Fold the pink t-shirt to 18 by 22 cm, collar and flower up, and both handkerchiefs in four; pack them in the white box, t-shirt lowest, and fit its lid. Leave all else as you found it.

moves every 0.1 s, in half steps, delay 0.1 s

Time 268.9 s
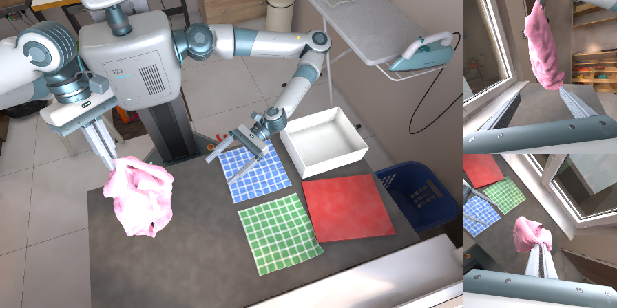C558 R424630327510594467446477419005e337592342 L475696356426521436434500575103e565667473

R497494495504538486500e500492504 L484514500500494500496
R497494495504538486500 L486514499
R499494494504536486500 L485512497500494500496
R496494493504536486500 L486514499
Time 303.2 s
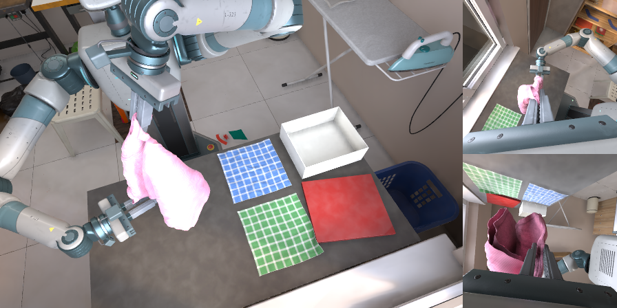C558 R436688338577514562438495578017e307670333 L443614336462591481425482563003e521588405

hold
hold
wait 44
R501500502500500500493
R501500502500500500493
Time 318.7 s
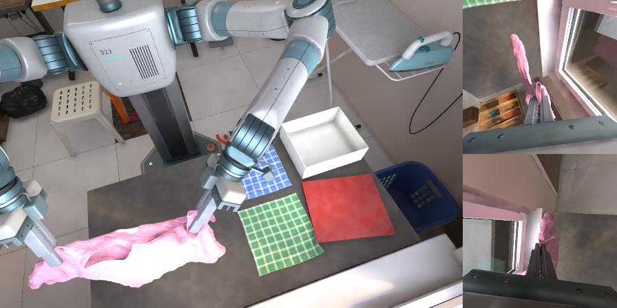C558 R400647275510591460475541588003e318579341 L468656295447571454534468411003e538595402

R515514441490498494500 L516526443492498493500
R515516445489496497500 L515526445493498495500
R514516455489496497500 L513528454493500495500
R511522466491498496500 L511530466493500495500
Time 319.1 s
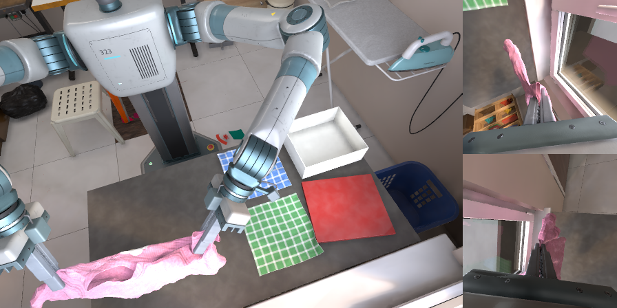C558 R403650264513589455475546585003e321584338 L471661284450571451533463413003e535601396

R505528481 L506534483
R500536496496500498500 L501538497496504498500
R495542512497500499500e499516494 L495542512499506498500
R492546523e494514497 L493546525499506498500e505526497
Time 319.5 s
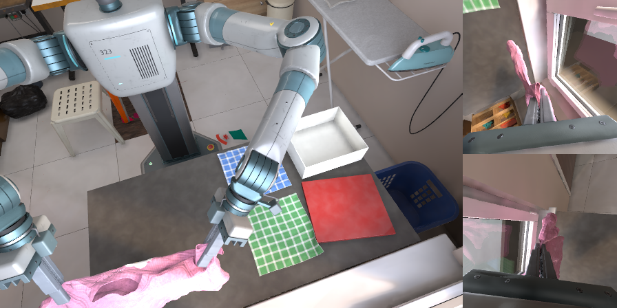C558 R404655261514587453475550583003e321587337 L472667281450571450531460414003e535604394

R493550532e491514496 L490548531499506498500e508522502
R490550535e488518495 L490548535500506500500e512524505
R489552538e486518496 L489548538500508500500e514530504
R488552539 L490548540500508500500e513528506
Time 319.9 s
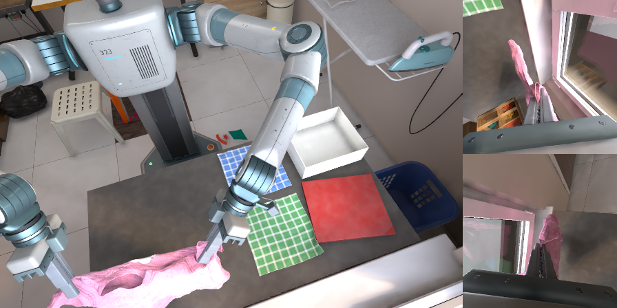C558 R403664265514586452475550583003e318588336 L471676285449571451527460413003e537608395

R486552540 L489548541499508498500
R487548542 L489546541496508498500
R487546546 L486544545495510496500
R485546547 L486544545495510496500
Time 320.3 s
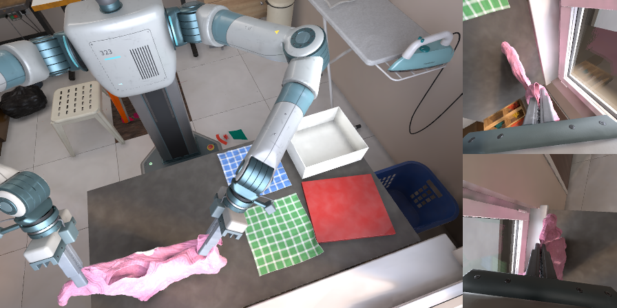C558 R400674272514586452475550583003e315591336 L469685292447571453523459412003e539611397

R485546547 L485544547495510496500
R485546547 L487544546496510498500
R485546547e491516496 L487542546496510498500
R486546549 L486542545495510496500
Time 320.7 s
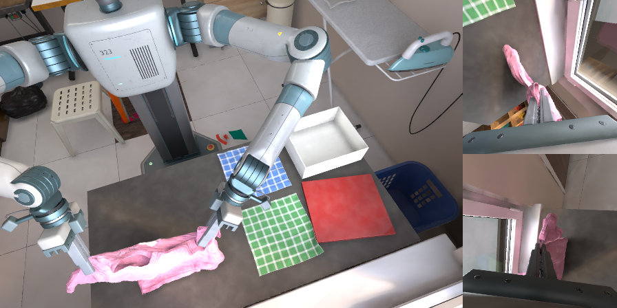C558 R398684281514586452475550583003e311595336 L466694301446571455516456412003e543615401

R486544549 L485544547495510496500
R484546548 L485544547495510496500
R485546547e484540493 L487544546495510496500
R485546547e479554491 L487544546495510496500
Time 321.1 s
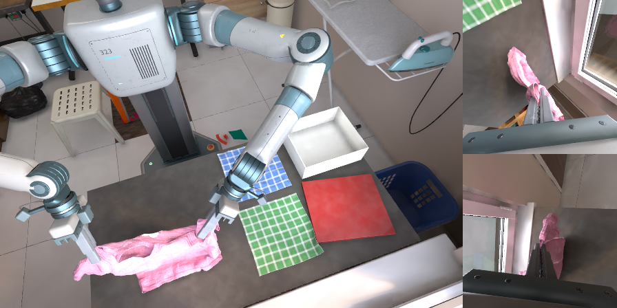C558 R396691288514586452475550583003e309598336 L464702308445571456510453412003e544617402

R485544547 L486542545496510498500
R485544547 L486542545496510498500
R485544547501500497500 L486542545495514496500
R486546549502498496500 L486542545490516494500
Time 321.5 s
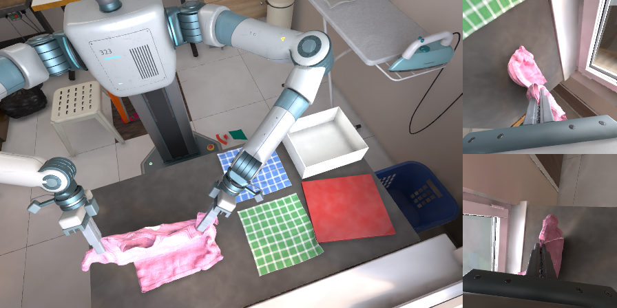C558 R393699296514586452475550583003e306606335 L462710315443570457504451413003e545619403

R486544549504498495500 L486540545490518494500e508534507
R485544547504498495500 L488540544488518495500e510540510
R485544547504498495500 L488540544488520495500e511544512
R485544547504498495500 L487540542488520495500e512548514
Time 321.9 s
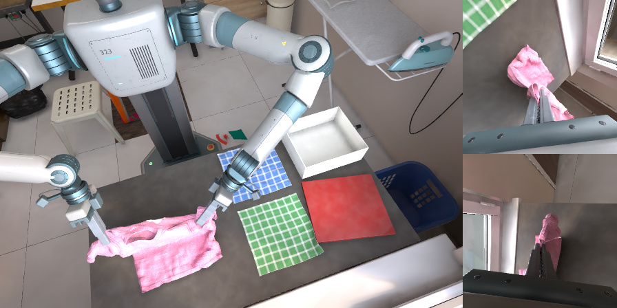C558 R390709305517587454475549584003e302614335 L460718324441570459492445417003e547625405

R485544547 L487540542489520497500e510548513
R485544547504498495500e496524500 L485538543489518497500e510548513
R486544549504498495500e478550506 L487538542488518495500e510548517
R485542547504498495500e469564511 L488540544488520495500e510546517
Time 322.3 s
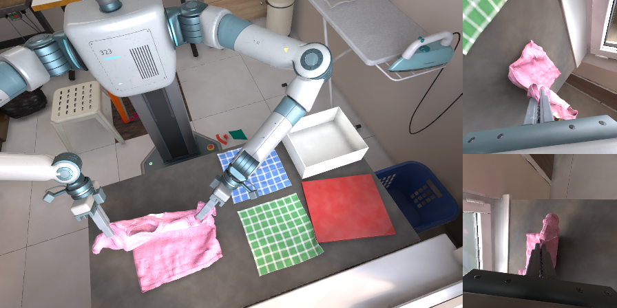C558 R388717313520588456476548585003e299620335 L457726331437568462481439423003e549633407

R484544548504498495500e466570510 L487540542490520494500e510550517
R484542546503500494500 L487538542490520494500e507548517
R487542546503500494500 L486536540488518495500e504550516
R487542546 L489536541489518497500e506548519
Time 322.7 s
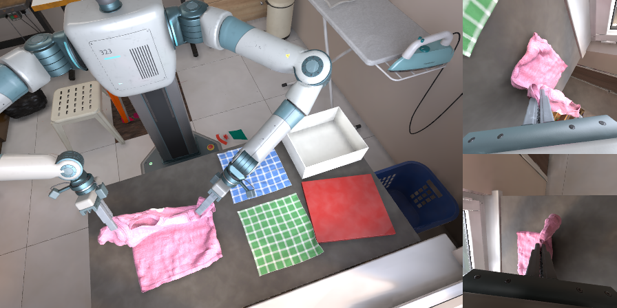C558 R385725322523588459477546586003e293631337 L455733338435568465470435430003e550640410

R488542544502498496500e485554513 L488534539489518497500
R487540542e479558516 L488530536489520497500
R486538540e484556516 L489526534486520496500
R488538539 L489524534486520496500
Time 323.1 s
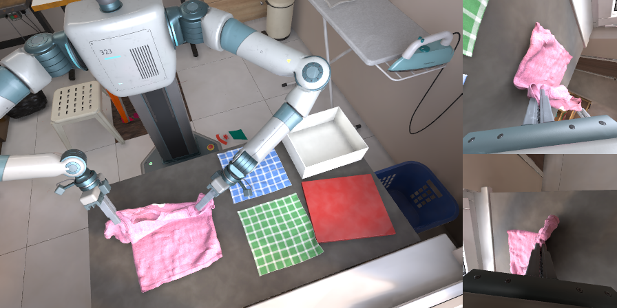C558 R383732328525588460477545586003e291638339 L454739343433567468463432437003e551646413

R489538541 L491524533486520496500
R488538539 L491524533487520498500
R488536539e496548514 L492524530487520498500
R489536538e490556519 L492522530487520498500
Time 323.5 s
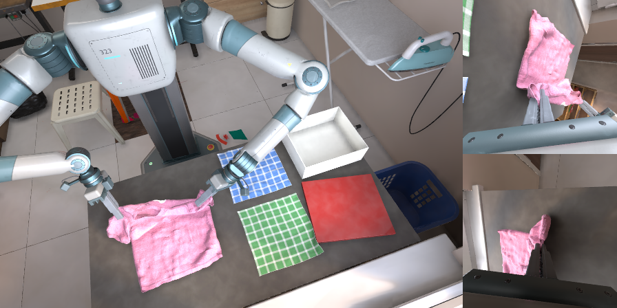C558 R381739335525588460477545586003e289646341 L452744349430565471454428448003e552654417

R488534536 L491520528486520496500
R490534535 L491520528486520496500
R489532534 L492520527489516497500
R492530530e497538515 L493518525492512498500
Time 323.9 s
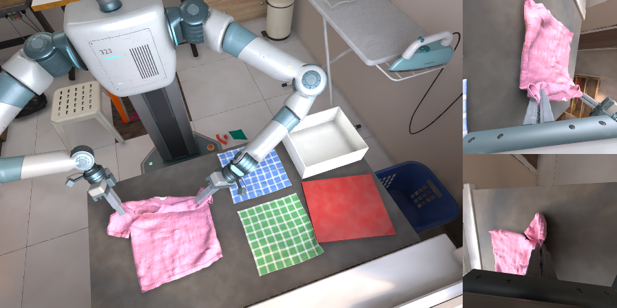C558 R379747342525588460477545586003e287657345 L450748355428564475446425462003e552662422

R496524525e483554530 L493514520495510498500
R497520520e471574551 L494510517495508498500
R495516516e460588571 L495506512495506498500
R494512513e459588578 L497504511496506498500
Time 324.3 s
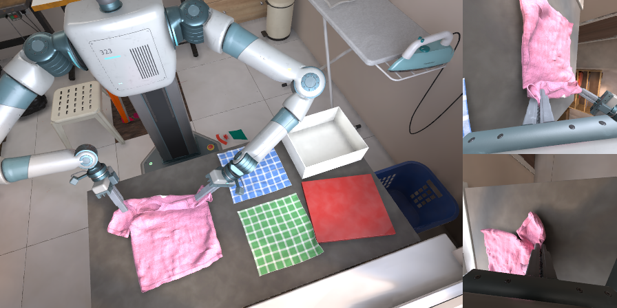C558 R379751346525589461477545586003e283669352 L449751358427564477444424468003e552664423

R495510512e467580576 L496504509496504498500
R495508507e474572572 L498504508497504499500
R499506507e481576575 L498504508497504499500
R505506509e487586586 L499504507497504499500
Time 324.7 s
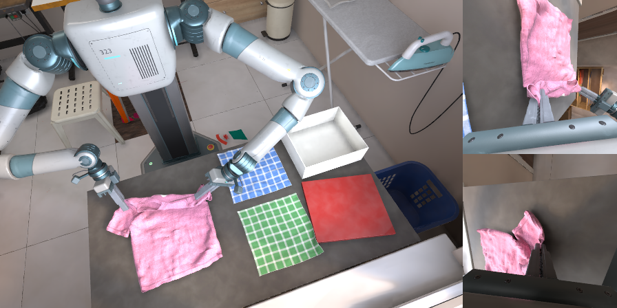C558 R378753348525589461477545586003e278679362 L449752359427564477442424471003e552665423

R499506510e490590600 L498504508
R490506506e493570589 L498502505497502499500
Re494540554
hold
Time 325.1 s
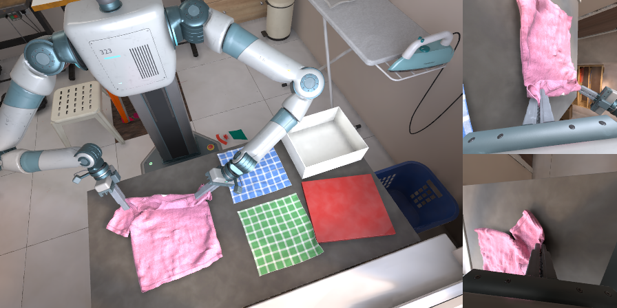C558 R378755350525589461477544586003e276694378 L449753360427564478442424473003e552666424

R500500500498500501500
hold
L499498503
hold
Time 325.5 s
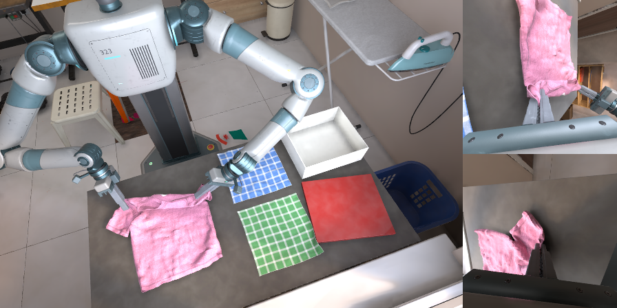C558 R377755349525588460477545586003e276696381 L449753360427564478441424473003e552666424

hold
R500498504501500497500 L501496511499504498500
R504496507504500495500 L502494524497510499500
R506494510505498493500 L504494535495514498500
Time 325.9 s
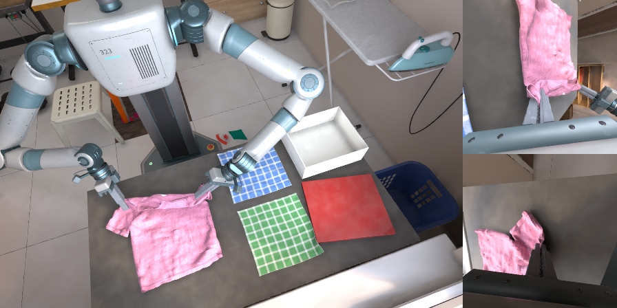C558 R377755350525588461477545586003e275695381 L449753361427564478441424474003e552665425

R507494512507498492500 L503494542495516498500
R506496515507496492500 L502492545495516498500
R508496514507496492500 L502492545495516498500
R508496514506498490500 L504492544495516498500
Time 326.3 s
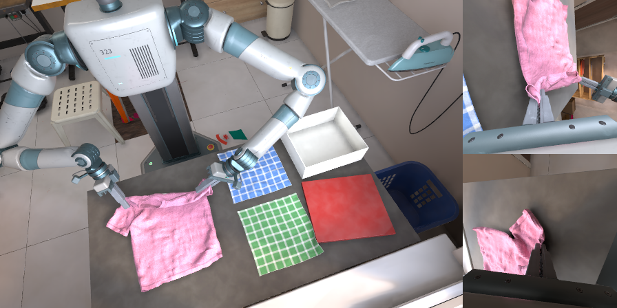C558 R378754351529589464478543588003e274694381 L449752367425564483438424481003e554666428

R508496514507498489500 L503492542496516500500
R505498513 L502494540497516499500
R505500513 L502498536497514499500
R505502513 L500502532498514501500e500500504
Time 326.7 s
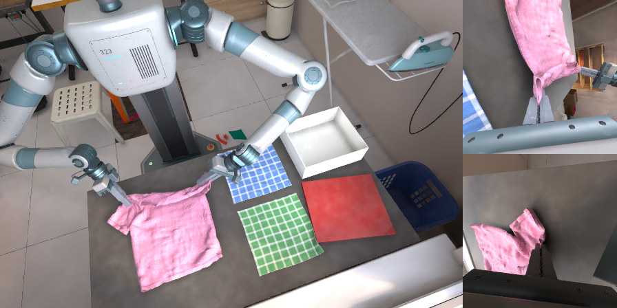C558 R380754353535588468479541589003e272692382 L450751374424564488437423489003e555666433

R503502514 L500504532500514500500e499502503
R502502512 L499506531500514500500e498504501
R502502512 L499506531500514500500
R502502512 L501504530500514500500
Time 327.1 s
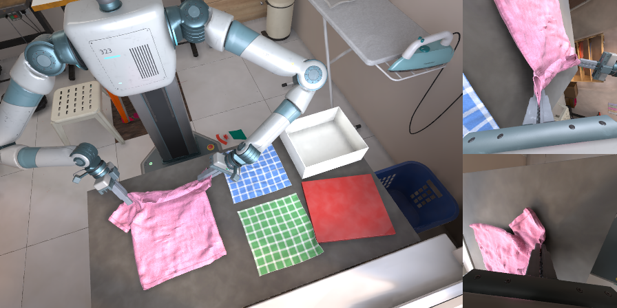C558 R380755356535588469479540589003e272693383 L450752381424564495436423496003e555666434

R502502512 L501504530500514500500
R503502510 L500504525500512500500
hold
R500500504
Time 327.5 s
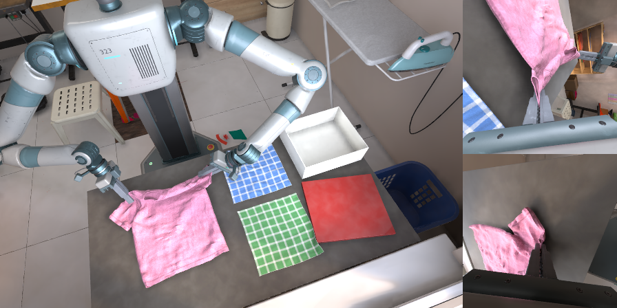C558 R381755357535588469479540589003e272694384 L450753385423564501436423500003e555667434

hold
hold
hold
R500498500500500500510 L498498501499500498510
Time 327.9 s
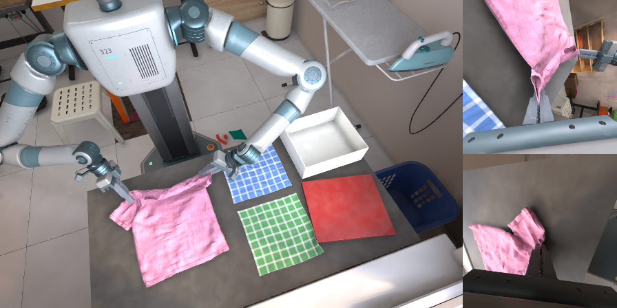C558 R381755358535588469479540589003e273694384 L450753385423564502436423501003e555667434

R500498500500500500506 L498496501499500498507
R500496500500500500505 L498496501500500500506
L501496502
R499496503500500500517 L501496502500500500508
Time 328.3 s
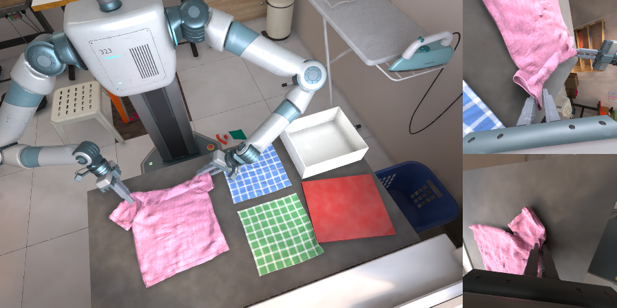C558 R381755357535588469479540589016e273694384 L450753385423564502436423501017e555667434

R499496503 L501494502
L498494501
hold
R498496501 L501496502
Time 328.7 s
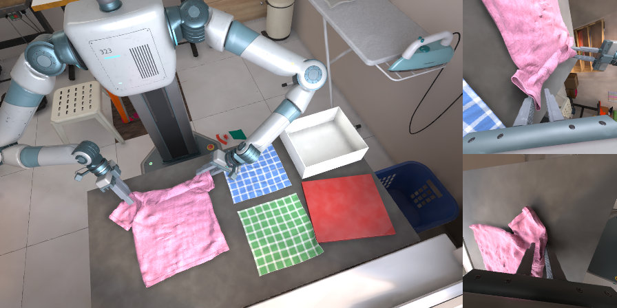C558 R381755358535588469479540589025e273694384 L450752385424564502436424501025e556666434

R497488502503500501500 L517484502
R495478503505500504500 L532470500
R491472505506498506500 L544460500
R491470505507498505500 L547458501
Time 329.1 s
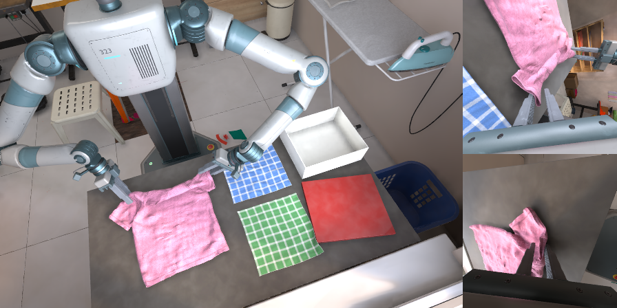C558 R380752358534590471478538590025e273693382 L455748385424565502435424501025e558663438

R489470504507500505500 L547458501
R490470503507500505500 L547460501
R495470503506500506500 L543460499
R498470501506498506505 L541460500e512472521
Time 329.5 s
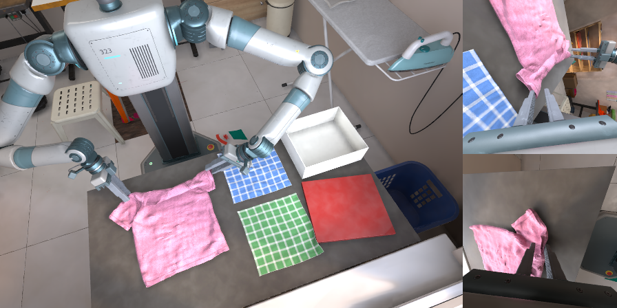C558 R379747358531592475476533591025e273691378 L463741385424565502435424501025e561658444

R506468499504486507500 L534464499500498496500e512468516
R511464496500474509505 L530468497500496488503e510464510
R517462497499466510500 L524472498503494485500
R521462497499462510505 L521472497504492482500
